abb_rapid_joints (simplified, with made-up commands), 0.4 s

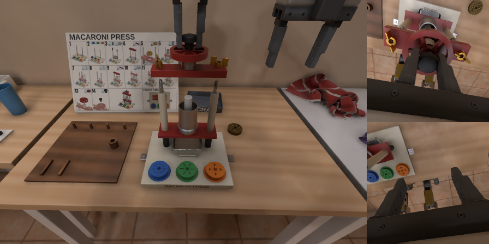R joints 123 39 -99 82 -66 105 45, 469 -216 1076, -1 0 -100, -2 -100 0, 70. L joints 124 -3 -102 45 124 -104 48, 494 -11 1106, 0 0 -100, -2 -100 0, 28. Torso joints 321. Base. Head 0 40. Camera 126 1 1204, 76 0 -64, 0 -100 0
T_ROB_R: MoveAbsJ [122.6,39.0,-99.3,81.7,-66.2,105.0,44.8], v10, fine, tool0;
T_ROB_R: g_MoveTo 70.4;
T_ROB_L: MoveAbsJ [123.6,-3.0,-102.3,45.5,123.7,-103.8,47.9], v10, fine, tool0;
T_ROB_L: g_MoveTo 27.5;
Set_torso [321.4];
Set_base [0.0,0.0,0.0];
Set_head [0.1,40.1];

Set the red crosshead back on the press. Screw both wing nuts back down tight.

T_ROB_R: MoveAbsJ [122.7,39.1,-99.4,82.0,-66.3,104.8,45.1], v10, fine, tool0;
T_ROB_L: MoveAbsJ [123.3,-2.4,-102.1,47.0,123.4,-103.2,48.5], v20, fine, tool0;
T_ROB_L: g_MoveTo 18.2;
Set_base [0.0,-0.1,0.0];
Set_head [0.2,40.0];
